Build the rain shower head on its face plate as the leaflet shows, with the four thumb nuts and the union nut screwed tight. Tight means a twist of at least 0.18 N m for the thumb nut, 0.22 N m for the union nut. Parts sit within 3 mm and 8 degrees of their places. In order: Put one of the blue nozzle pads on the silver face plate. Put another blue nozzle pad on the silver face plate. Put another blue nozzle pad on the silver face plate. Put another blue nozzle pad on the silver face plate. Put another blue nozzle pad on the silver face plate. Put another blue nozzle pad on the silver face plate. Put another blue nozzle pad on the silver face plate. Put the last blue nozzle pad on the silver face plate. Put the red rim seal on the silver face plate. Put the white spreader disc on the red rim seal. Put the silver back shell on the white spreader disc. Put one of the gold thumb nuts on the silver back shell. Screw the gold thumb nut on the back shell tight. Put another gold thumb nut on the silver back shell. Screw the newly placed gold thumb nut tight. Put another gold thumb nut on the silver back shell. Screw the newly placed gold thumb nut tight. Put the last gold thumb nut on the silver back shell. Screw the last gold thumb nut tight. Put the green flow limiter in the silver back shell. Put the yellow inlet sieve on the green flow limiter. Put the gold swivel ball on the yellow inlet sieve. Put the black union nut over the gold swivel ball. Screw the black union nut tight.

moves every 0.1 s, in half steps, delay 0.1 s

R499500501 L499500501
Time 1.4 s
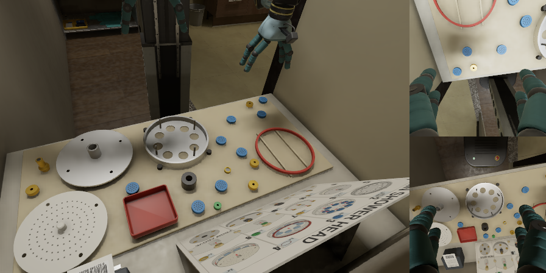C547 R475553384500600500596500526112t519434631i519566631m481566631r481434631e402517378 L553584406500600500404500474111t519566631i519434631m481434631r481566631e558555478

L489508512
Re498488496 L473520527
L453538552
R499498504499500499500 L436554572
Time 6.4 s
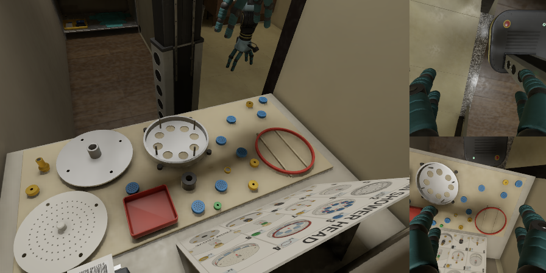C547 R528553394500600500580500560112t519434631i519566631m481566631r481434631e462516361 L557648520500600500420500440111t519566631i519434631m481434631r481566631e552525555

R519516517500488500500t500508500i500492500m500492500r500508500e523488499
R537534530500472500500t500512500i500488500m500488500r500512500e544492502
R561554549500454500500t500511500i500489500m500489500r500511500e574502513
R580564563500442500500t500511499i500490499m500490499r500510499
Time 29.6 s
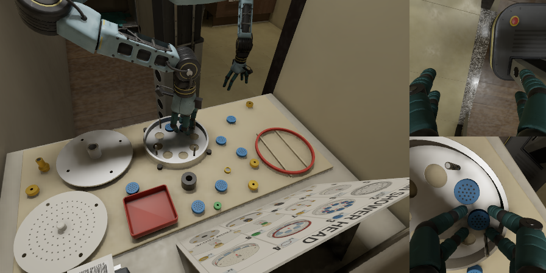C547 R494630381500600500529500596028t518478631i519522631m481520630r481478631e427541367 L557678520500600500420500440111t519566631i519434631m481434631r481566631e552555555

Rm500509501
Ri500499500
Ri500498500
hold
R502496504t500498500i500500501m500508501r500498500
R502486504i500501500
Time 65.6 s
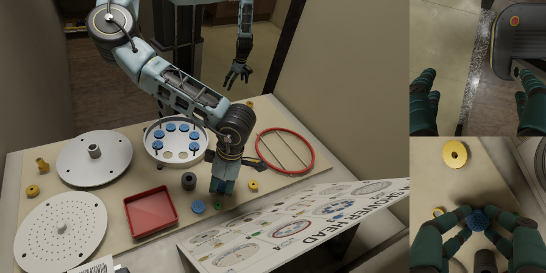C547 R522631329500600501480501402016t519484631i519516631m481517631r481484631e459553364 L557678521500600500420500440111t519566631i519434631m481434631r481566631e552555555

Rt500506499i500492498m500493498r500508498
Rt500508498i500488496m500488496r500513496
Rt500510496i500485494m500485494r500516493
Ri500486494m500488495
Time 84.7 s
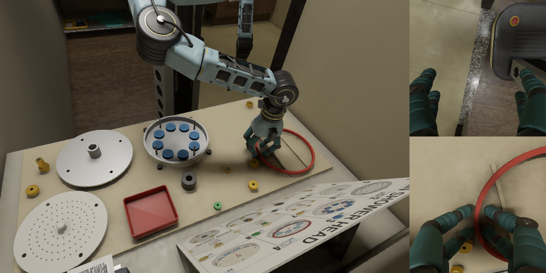C547 R552631362500600500600500510014t519486631i519516631m481516631r481486631e479554368 L557678521500600500420500440111t519566631i519434631m481434631r481566631e552555555

R497500500t500505500i500496500m500496500r500505500
Rt500505500i500496500m500496500r500505500
Rt500505500i500496500m500496500r500505500
Rt499500500i500496500m500501500r500505500
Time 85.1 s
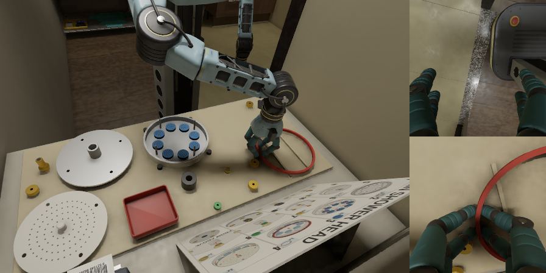C547 R552631362500600500600500510004t519491631i519511631m481512631r481491631e479554369 L557678521500600500420500440111t519566631i519434631m481434631r481566631e552555555

Rt500502499i500498499m500497499r500503499
Rt500507497i500491496m500489496r500509496
R499498501t500512494i500484492m500482492r500515491
R499486501t500513494i500482491m500481491r500517490e501488493
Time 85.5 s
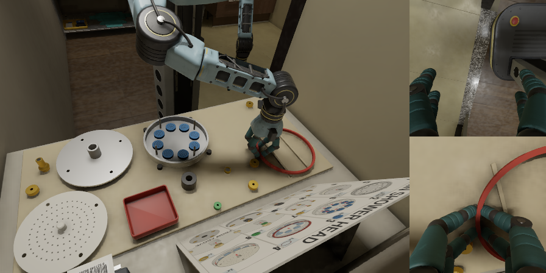C547 R552631362500600500600500510001t519493631i519510631m481511631r481493631e479554369 L557678521500600500420500440111t519566631i519434631m481434631r481566631e552555555

R499474501
R497460500i500482491
R493452499500498500500t500511495
R471444493500482500500
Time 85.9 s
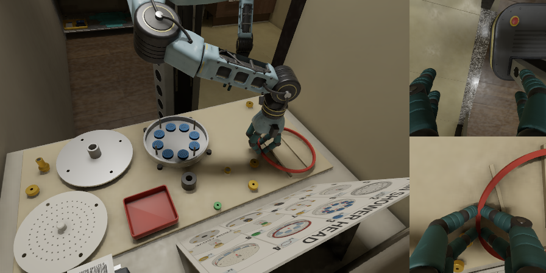C547 R552627362500600500600500510000t519494630i519510630m481511631r481494630e479552367 L557678521500600500420500440111t519566631i519434631m481434631r481566631e552555555

R441442485500460500500
R402450475500434500500
R373462468500416500500
R352470462500400500500
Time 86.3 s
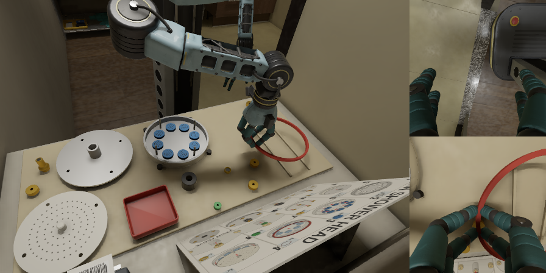C547 R541618359501600499594500535000t519494630i519510630m481511631r481494630e469547362 L557678521500600500420500440111t519566631i519434631m481434631r481566631e552555555

R342474458500392503500
R336480459500388503500
R339488458500388503500
R349496462500396503500
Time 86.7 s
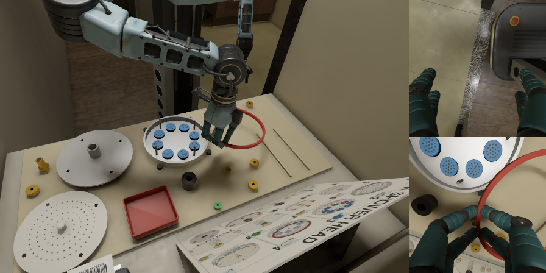C547 R514613352501600499554500584000t519494630i519510630m481511631r481494630e444540361 L557678521500600500420500440111t519566631i519434631m481434631r481566631e552555555

R366498467500408503500
R397498475500430503500
R427496483500450503500
R460498491500472503500
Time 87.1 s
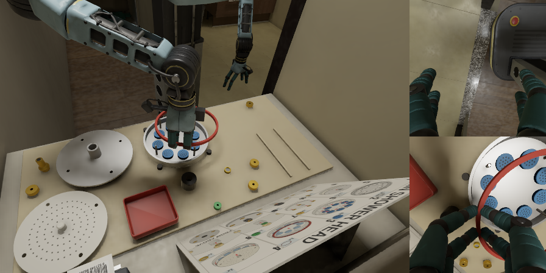C547 R493613346501600499505501600000t519494630i519510630m481511631r481494630e424533366 L557678521500600500420500440111t519566631i519434631m481434631r481566631e552555555

R483498495
hold
R500498500500500500500
hold
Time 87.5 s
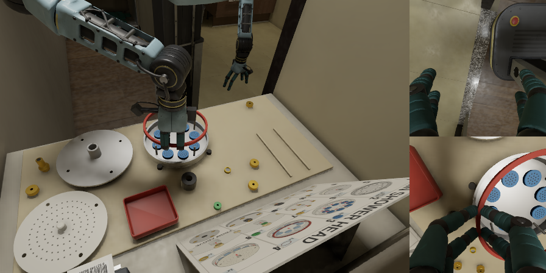C547 R489613345500600499497501600000t519494630i519510630m481511631r481494630e421531368 L557678521500600500420500440111t519566631i519434631m481434631r481566631e552555555

R500502500
R500514500
R501528499500500503500
R503540497497500503500e516506491
R501546496496500502500e518512492
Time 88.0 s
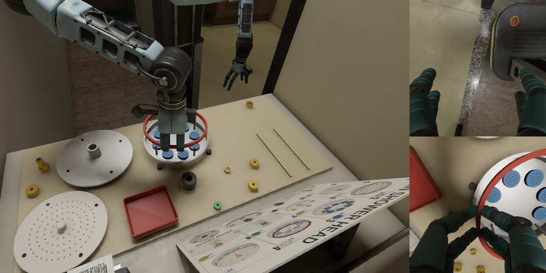C547 R489615345500600499497501600000t519494630i519510630m481511631r481494630e422532368 L557678521500600500420500440111t519566631i519434631m481434631r481566631e552555555

R500544497e512510495
R499536499
R500526503t499510495i500481490m500481490r500515492
R500518506
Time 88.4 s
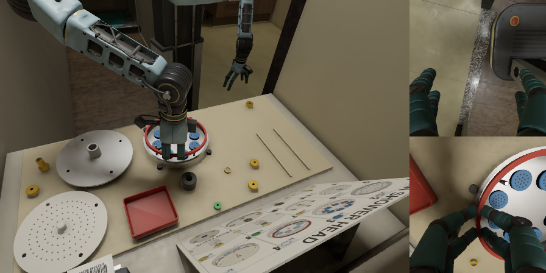C547 R489623344499600498497502600000t519494630i519510630m481511631r481494630e424534367 L557678521500600500420500440111t519566631i519434631m481434631r481566631e552555555

R500510506
R499506504t500508496i500486493m500486493r500512494
Rt500503499i500495498m500495498r500504498
Rt500499500i500501500m500501500r500499500
